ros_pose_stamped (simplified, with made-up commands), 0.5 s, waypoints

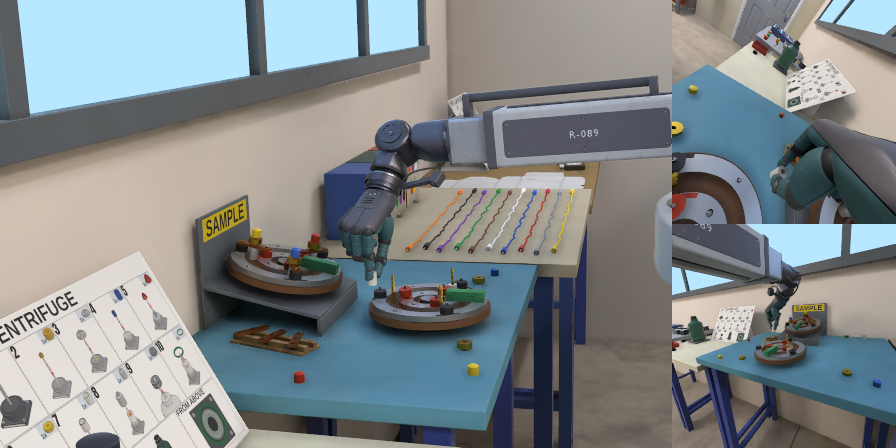R 595 40 958, 1 1 -100, 34 94 1, 0, tips 15 36 122, 16 61 122, 7 33 71, -8 29 65, -17 30 58. Base. Camera 225 1530 1369, 27 -94 -21, -96 -27 -4
pose: {position: {x: 0.5949, y: 0.0399, z: 0.9583}, orientation: {x: 0.174, y: 0.985, z: 0.005, w: 0.004}}
gripper: {position: 0.0000}
thumb: {thumb_x: 0.0154, thumb_y: 0.0364, thumb_z: 0.1216}
index: {index_x: 0.0163, index_y: 0.0612, index_z: 0.1221}
middle: {middle_x: 0.0066, middle_y: 0.0330, middle_z: 0.0713}
ring: {ring_x: -0.0079, ring_y: 0.0289, ring_z: 0.0652}
little: {little_x: -0.0173, little_y: 0.0305, little_z: 0.0577}
base: {forward: 0.0000, left: 0.0000, turn_left: 0.000}

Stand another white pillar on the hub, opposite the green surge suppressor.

pose: {position: {x: 0.5796, y: -0.0314, z: 0.9591}, orientation: {x: 0.174, y: 0.985, z: 0.001, w: 0.002}}
gripper: {position: 0.0004}
thumb: {thumb_x: 0.0170, thumb_y: 0.0466, thumb_z: 0.1180}
index: {index_x: 0.0178, index_y: 0.0496, index_z: 0.1190}
middle: {middle_x: 0.0066, middle_y: 0.0329, middle_z: 0.0709}
ring: {ring_x: -0.0082, ring_y: 0.0290, ring_z: 0.0630}
little: {little_x: -0.0163, little_y: 0.0315, little_z: 0.0577}
base: {forward: 0.0000, left: 0.0001, turn_left: 0.000}
